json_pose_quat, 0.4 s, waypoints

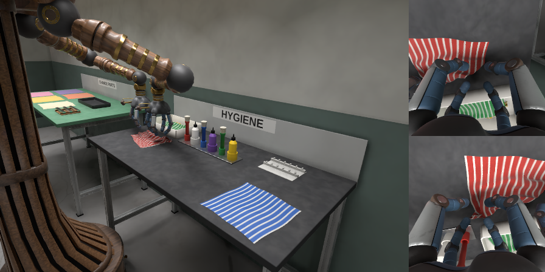R 566 -91 76, 0 0 -100, 85 52 0, 56, tips 0 -38 179, 38 0 179, 0 38 179, -37 0 179. L 569 97 75, 0 0 -100, -52 85 0, 56, tips 0 38 179, 38 0 179, 0 -38 179, -38 0 179. Base. Camera -206 -1243 529, 66 67 -33, 72 -70 2
{"right": {"position": [0.566, -0.091, 0.076], "rotation": [0.000, 0.490, 0.872, 0.001], "gripper": 0.056, "thumb": [0.000, -0.038, 0.179], "index": [0.038, 0.000, 0.179], "middle": [0.000, 0.038, 0.179], "ring": [-0.037, 0.000, 0.179]}, "left": {"position": [0.569, 0.097, 0.075], "rotation": [0.002, -0.270, 0.963, -0.002], "gripper": 0.056, "thumb": [0.000, 0.038, 0.179], "index": [0.038, 0.000, 0.179], "middle": [0.000, -0.038, 0.179], "ring": [-0.038, 0.000, 0.179]}, "base": [0.000, 0.000, 0.000]}

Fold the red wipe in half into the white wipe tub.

{"right": {"position": [0.484, -0.082, 0.062], "rotation": [-0.001, 0.506, 0.863, 0.000], "gripper": 0.057, "index": [0.037, 0.000, 0.179], "ring": [-0.038, 0.000, 0.179]}, "left": {"position": [0.541, 0.120, 0.067], "rotation": [0.002, -0.253, 0.967, -0.002], "index": [0.039, 0.000, 0.179]}}
